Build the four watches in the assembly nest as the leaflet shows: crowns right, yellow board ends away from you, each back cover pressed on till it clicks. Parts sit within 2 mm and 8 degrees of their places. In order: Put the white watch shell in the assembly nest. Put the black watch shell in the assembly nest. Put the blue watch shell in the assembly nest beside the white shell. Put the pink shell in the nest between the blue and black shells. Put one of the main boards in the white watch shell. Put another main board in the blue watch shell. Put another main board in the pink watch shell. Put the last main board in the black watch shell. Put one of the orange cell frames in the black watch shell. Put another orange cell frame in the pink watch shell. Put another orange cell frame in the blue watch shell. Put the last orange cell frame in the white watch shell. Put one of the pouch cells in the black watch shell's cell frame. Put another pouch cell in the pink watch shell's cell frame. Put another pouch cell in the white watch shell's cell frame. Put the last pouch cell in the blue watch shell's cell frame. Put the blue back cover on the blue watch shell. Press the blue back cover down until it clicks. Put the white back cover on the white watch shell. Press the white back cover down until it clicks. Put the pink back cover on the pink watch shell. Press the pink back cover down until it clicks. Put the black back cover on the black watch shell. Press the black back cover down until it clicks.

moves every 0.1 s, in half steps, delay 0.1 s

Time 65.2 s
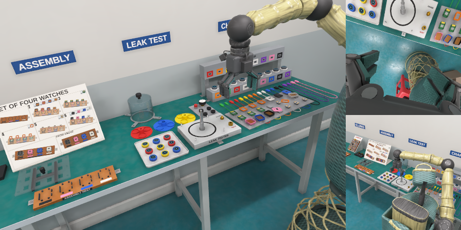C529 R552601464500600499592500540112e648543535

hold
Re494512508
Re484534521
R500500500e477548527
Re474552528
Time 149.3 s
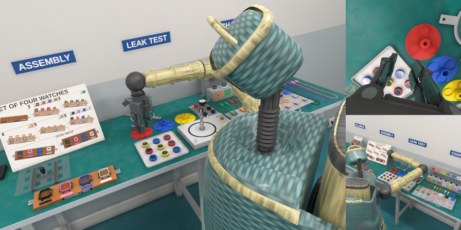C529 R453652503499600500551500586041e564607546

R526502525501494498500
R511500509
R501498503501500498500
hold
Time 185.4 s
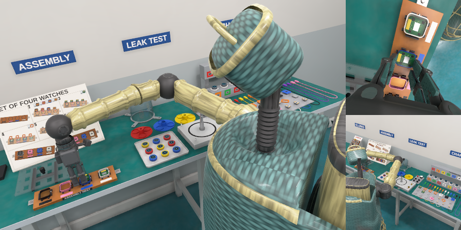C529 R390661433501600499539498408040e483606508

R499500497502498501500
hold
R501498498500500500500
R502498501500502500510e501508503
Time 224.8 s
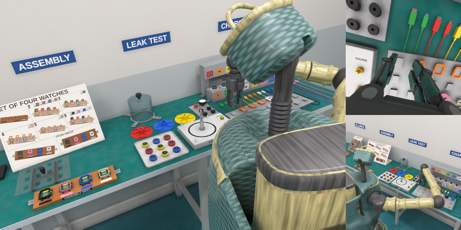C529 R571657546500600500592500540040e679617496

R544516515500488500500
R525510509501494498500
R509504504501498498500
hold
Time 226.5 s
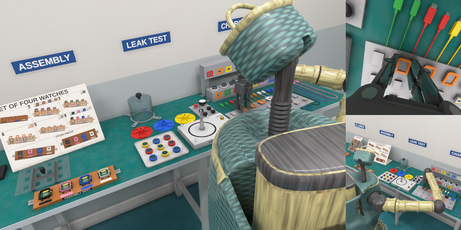C529 R579663548501600500588499547033e684619493

R500498500
R500498500500502500496
hold
R501500498
hold
R500500500
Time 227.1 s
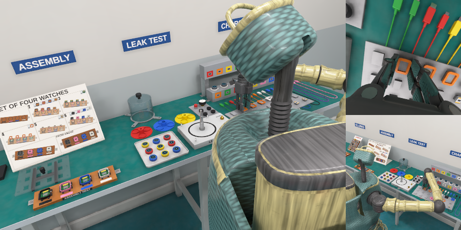C529 R579663548501600500589499546033e684619493

hold
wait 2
R499500502
hold
hold
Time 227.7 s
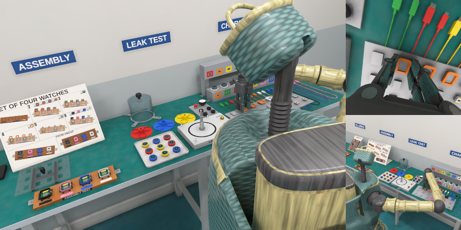C529 R579663549501600500589499546033e684619493

hold
R495488498e494502504
R486476496500502500500
R467474492500506500500
R448478488500510500500
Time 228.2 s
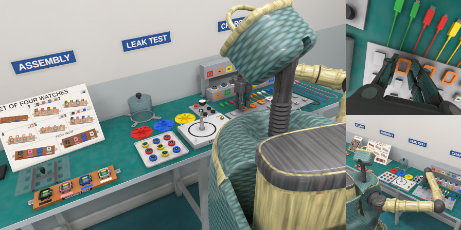C529 R577660548500600500589500545033e681618495

R430484484500514500500
R419482481500516500500e443488534
R413472479500516500500e435490537
R413466479500516500500
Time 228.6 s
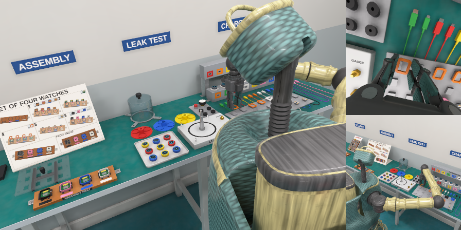C529 R562656545501600500593499536033e669615502

R413478479500516500500
R413494479500516500500
R410500480501516503500e430498528
R412500481501518503500
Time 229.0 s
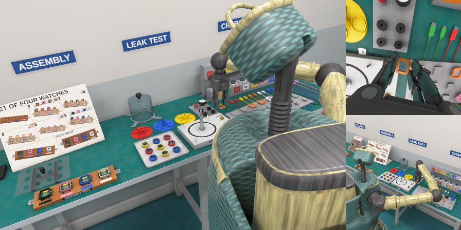C529 R543652540501600500597499524033e654612509

R413498479500518500500
R413496479500516500500
R410496480500516500500e421490520
R415496480499516502500e425496517
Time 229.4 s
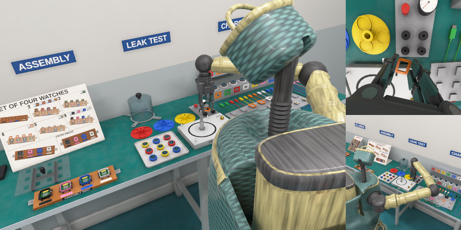C529 R524652536501600500599499511033e637610514

R420498482501516503500e428500514
R430500484502514501500
R450502489500510500500
R471500491
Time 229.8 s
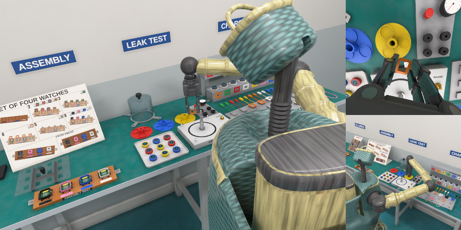C529 R507652533501600500600499500033e623609516

R489500495501502503500
R496500498
hold
hold
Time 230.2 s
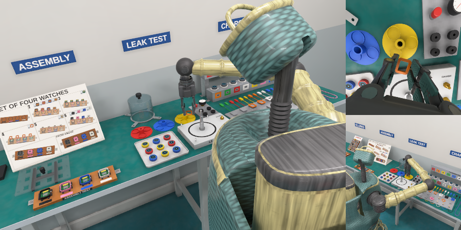C529 R505652532500600500600500498033e622609516

hold
hold
R504500502
R504498500
hold
